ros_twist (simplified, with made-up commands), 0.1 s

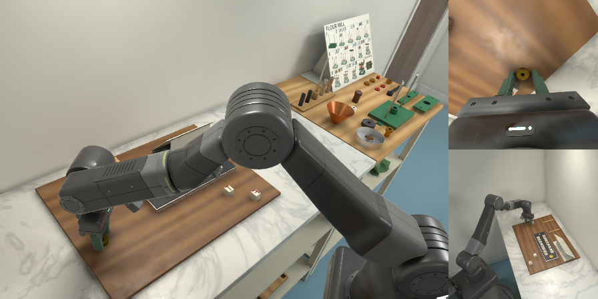R 713 106 852, 0 0 -100, -29 96 0, 39. Base. Camera 353 530 1588, 18 -76 -63, -93 -34 14

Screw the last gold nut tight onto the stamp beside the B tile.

twist: {linear: {x: 0.001, y: 0.000, z: -0.015}, angular: {x: 0.00, y: 0.01, z: 0.04}}
gripper: {position: 0.000}
cmd_vel: {linear: {x: 0.000, y: 0.000}, angular: {z: 0.00}}
